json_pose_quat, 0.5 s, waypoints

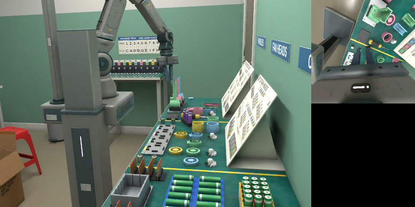R 308 -293 1017, -11 -9 -99, 51 -86 2, 16. Base. Camera -1285 -548 1285, 95 20 -24, 20 -98 -4
{"arm": {"position": [0.308, -0.293, 1.017], "rotation": [0.027, 0.962, 0.266, -0.063], "gripper": 0.016}, "base": [0.000, 0.000, 0.000]}

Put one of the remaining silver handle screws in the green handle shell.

{"arm": {"position": [0.272, -0.297, 0.915], "rotation": [0.004, 0.992, 0.063, -0.105]}}
